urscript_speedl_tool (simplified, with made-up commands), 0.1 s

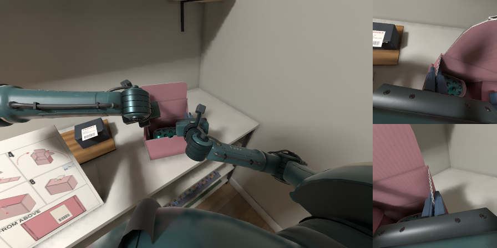R 7 320 419, -13 21 97, 99 3 12, 3. L -165 304 386, -23 71 66, 94 -2 35, 3. Base. Head -15 41. Camera 1319, 0 66 75, 100 0 0

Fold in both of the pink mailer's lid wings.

right: speedl(in_tool([-0.045, 0.009, -0.018, 0.11, 0.70, 0.06]), a=5)
right: rq_move(247)
left: speedl(in_tool([-0.050, -0.013, -0.007, -0.13, 0.72, 0.05]), a=5)
left: rq_move(248)
set_base([0.000, 0.000, 0.00])
set_head([0.00, 0.00])
